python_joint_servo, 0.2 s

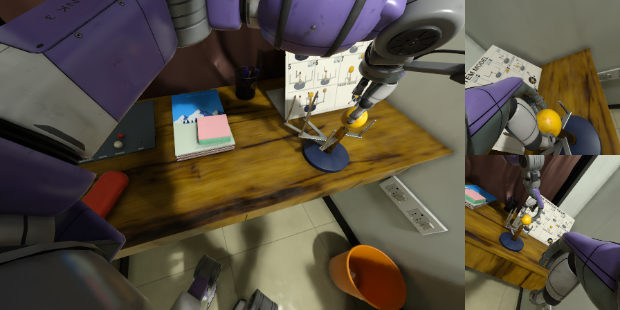R joints 128 111 -83 128 114 -50 -23, 399 -336 201, 21 15 -97, 79 56 26, 47, tips 15 16 124, 21 78 126, 4 78 125, -12 78 122. L joints 136 15 -95 92 67 -71 67, 584 -68 169, 0 1 -100, -96 27 0, 41, tips 16 -19 124, 24 -75 125, 6 -74 125, -10 -43 56. Torso joints 298. Base. Head 30 55. Camera 182 36 418, 50 29 -82, 50 -87 0
right.servo_j([2.237, 1.931, -1.442, 2.234, 1.983, -0.869, -0.396])
right.gripper.move(0.047)
right.move_thumb(0.015, 0.016, 0.124)
right.move_index(0.021, 0.078, 0.126)
right.move_middle(0.004, 0.078, 0.125)
right.move_ring(-0.012, 0.078, 0.122)
left.servo_j([2.368, 0.261, -1.658, 1.605, 1.165, -1.244, 1.171])
left.gripper.move(0.041)
left.move_thumb(0.016, -0.019, 0.124)
left.move_index(0.024, -0.075, 0.125)
left.move_middle(0.006, -0.074, 0.125)
left.move_ring(-0.010, -0.043, 0.056)
torso.move(0.298)
base.move(0.000, 0.000, 0.000)
head.move(0.524, 0.959)

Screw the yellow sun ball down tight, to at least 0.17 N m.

right.servo_j([2.236, 1.931, -1.443, 2.234, 1.982, -0.869, -0.396])
right.gripper.move(0.028)
right.move_thumb(0.015, 0.025, 0.124)
right.move_index(0.021, 0.065, 0.126)
right.move_middle(0.004, 0.066, 0.125)
right.move_ring(-0.012, 0.066, 0.122)
left.servo_j([2.306, 0.343, -1.594, 1.565, 1.346, -1.045, 0.606])
left.gripper.move(0.026)
left.move_thumb(0.016, -0.034, 0.121)
left.move_index(0.023, -0.067, 0.124)
left.move_middle(0.006, -0.067, 0.123)
